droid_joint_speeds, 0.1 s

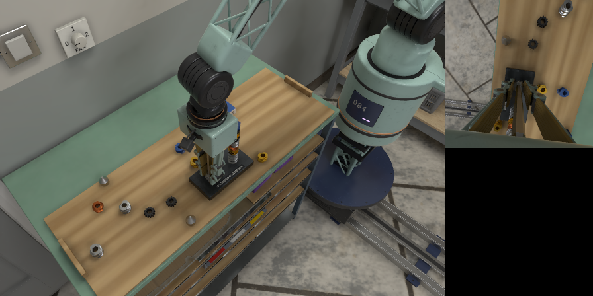R joints 9 40 100 0 40 -9, 811 -122 62, 0 0 -100, 1 -100 0, 28. Torso joints 86. Camera 1145 269 858, -42 -43 -80, -72 69 0

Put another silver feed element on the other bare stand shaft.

[0.00, -0.01, 0.04, 0.00, -0.04, 0.01, 0.77, 0.000]
